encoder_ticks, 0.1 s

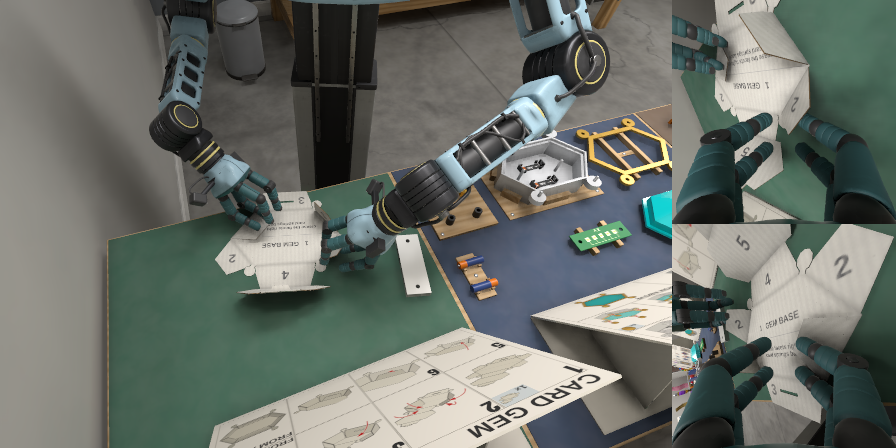R joints -29 12 -2 115 53 -63 98, 336 -114 31, 32 66 -68, -9 -70 -71, 24, tips 19 -20 131, 19 20 131, -19 20 131, -19 -20 131. L joints 34 34 -65 92 71 -55 -47, 422 27 41, 2 -57 -82, -2 82 -57, 24, tips 19 21 131, 19 -20 131, -19 -20 131, -19 21 131. Torso joints 851. Base. Camera 778 33 654, -57 -1 -82, -4 100 2
1722,2184,2023,3360,2648,1326,3161,24,19,-20,131,19,20,131,-19,20,131,-19,-20,131,2439,2439,1313,3098,2851,1418,1509,24,19,21,131,19,-20,131,-19,-20,131,-19,21,131,851,0,0,2048

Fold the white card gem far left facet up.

1727,2182,2021,3344,2649,1331,3155,45,19,-20,130,19,41,134,-19,35,134,-19,-20,131,2440,2430,1300,3114,2848,1432,1533,25,19,21,132,19,-20,131,-19,-20,131,-19,21,131,852,0,0,2048
